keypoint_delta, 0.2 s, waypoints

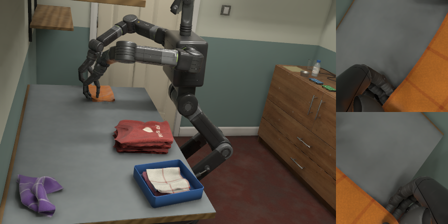R -387 758 2050, 29 96 7, -85 29 -44, 13, tips 16 34 124, 21 63 125, 4 61 125, -12 60 122, -27 62 109. L -314 760 1842, 28 95 -9, 96 -29 -2, 17, tips 15 -30 124, 21 -62 125, 4 -63 125, -12 -62 121, -28 -64 109. Base. Camera 784, 5 40 92, 99 -13 0

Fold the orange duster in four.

R491501495514494508485504493t500490500i500506500m500509500r500508500l499509500 L489499501513497499489504500t500506500i500493501m500494500r500492500l501493500 B500500500
